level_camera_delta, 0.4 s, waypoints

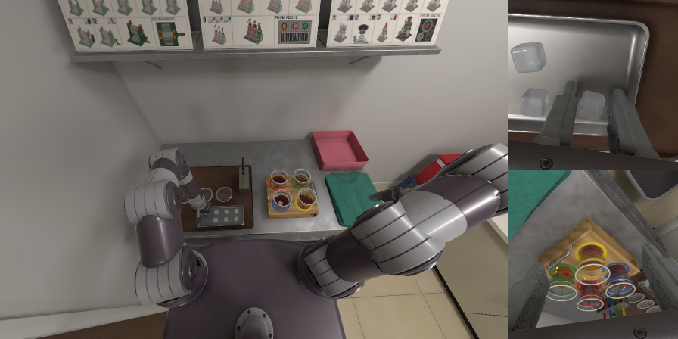R 457 624 264, -32 93 17, -49 -1 -87, 94. L -270 901 355, 0 100 0, -100 0 8, 32. Base. Camera 931, 0 81 59, 100 0 0

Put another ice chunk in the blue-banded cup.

R500500500 L500499500500500500485 B500500500
